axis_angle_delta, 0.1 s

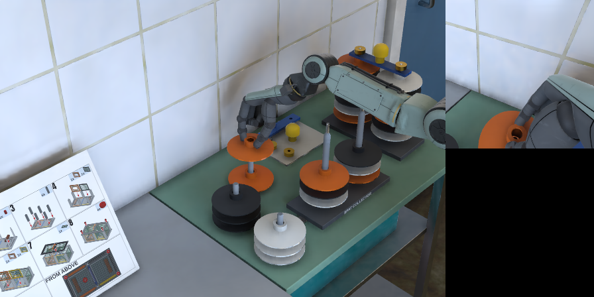R 658 277 136, -9 40 -91, 97 23 1, 14, tips 20 31 148, 21 76 150, 8 53 81, -14 49 73. Base. Camera -613 1113 1213, 70 -41 -59, -53 -85 -3

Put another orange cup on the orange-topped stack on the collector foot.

position: -0.7 -0.5 3.5; rotation: 0.00 0.45 0.89 1.1; gripper: 0.0; thumb: 0.1 1.3 -0.3; index: 0.2 -1.2 -0.3; middle: 0.0 0.0 -0.3; ring: 0.0 0.1 -0.2
base: 0.0 0.0 0.0
